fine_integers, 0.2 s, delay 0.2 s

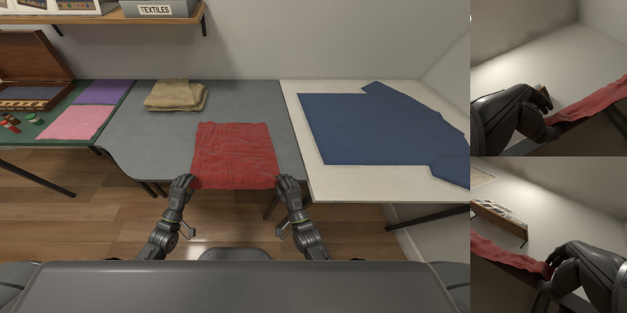R 384 -156 3, 88 34 -34, 36 0 93, 26, tips 13 22 103, 17 64 105, 3 58 104, -10 60 102, -23 62 92. L 383 155 6, 88 -34 -34, -36 0 -93, 31, tips 13 -18 104, 17 -61 106, 3 -62 105, -11 -60 103, -23 -62 92. Base. Head 0 54. Camera 123 0 531, 58 0 -81, 0 -100 0
38360,-15602,321,13453,17190,13174,2622,1287,2249,10342,1745,6423,10491,335,5839,10437,-1048,6011,10199,-2328,6210,9190,38312,15459,577,-13483,17159,-13139,3084,1263,-1806,10418,1748,-6140,10554,341,-6159,10501,-1086,-6040,10257,-2327,-6206,9159,0,0,0,16,9497

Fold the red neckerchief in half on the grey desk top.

38169,-15588,1050,13441,17179,13184,1958,1308,2482,10324,1745,5823,10491,335,5639,10437,-1050,5419,10202,-2332,5608,9188,38062,15475,1037,-13467,17167,-13130,3229,1265,-1701,10417,1749,-6233,10530,340,-6174,10483,-1084,-6199,10255,-2281,-6394,9160,8,-5,1,13,9497
